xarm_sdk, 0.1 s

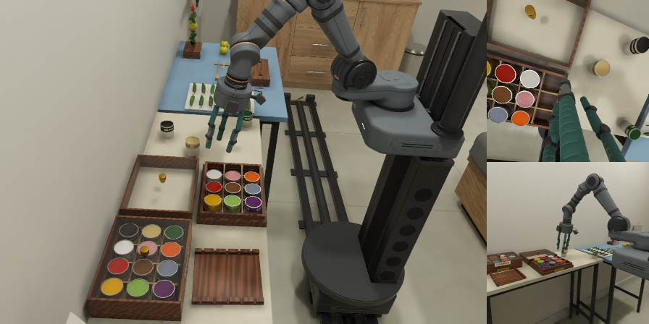R 592 154 101, 18 2 -98, 86 -49 15, 57. Base. Camera 560 1183 802, -4 -80 -60, -100 -1 7
arm.set_servo_cartesian([592.3, 153.8, 101.3, 171.3, -6.0, 61.4])
arm.set_gripper_position(376)
base.move(0.0, 0.0, 0.0)

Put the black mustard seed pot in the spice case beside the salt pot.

arm.set_servo_cartesian([632.6, 116.0, 102.2, 171.1, -6.7, 56.6])
